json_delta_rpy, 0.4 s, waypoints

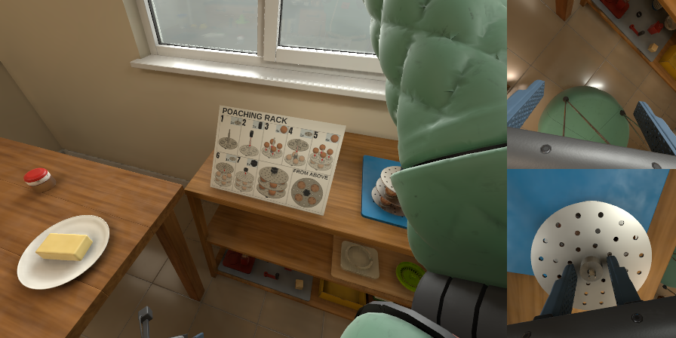R 414 -687 925, 0 0 -100, -94 34 0, 38. L 332 95 692, 27 -25 -93, -26 -95 18, 110. Base. Camera 133 -36 1439, 68 -29 -68, -39 -92 0

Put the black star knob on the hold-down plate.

{"right": {"position": {"x": -14.9, "y": -11.6, "z": 18.4}, "rotation": {"roll": -0.1, "pitch": -0.3, "yaw": 3.4}, "grip": 0.47}, "left": {"position": {"x": 0.3, "y": -0.2, "z": -0.1}}, "base": {"forward": 0.1, "left": 0.0, "turn_left": 0.0}}
